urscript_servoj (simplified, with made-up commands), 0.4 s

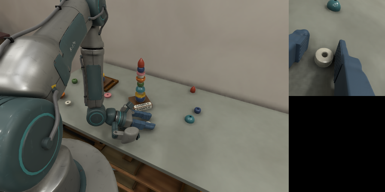R joints -21 68 127 -109 71 16, 469 -69 801, 52 -76 -39, -83 -56 0, 48. Torso joints 232. Base. Camera -17 -240 1352, 73 32 -60, 42 -90 4
servoj([-0.3697, 1.1919, 2.2189, -1.8982, 1.2424, 0.2804])
rq_move(119)
set_torso([0.232])
set_base([0.000, 0.000, 0.0000])

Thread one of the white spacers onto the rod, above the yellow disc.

servoj([-0.3707, 1.1914, 2.2159, -1.8952, 1.2408, 0.2750])
rq_move(237)
set_base([0.000, 0.000, -0.0001])
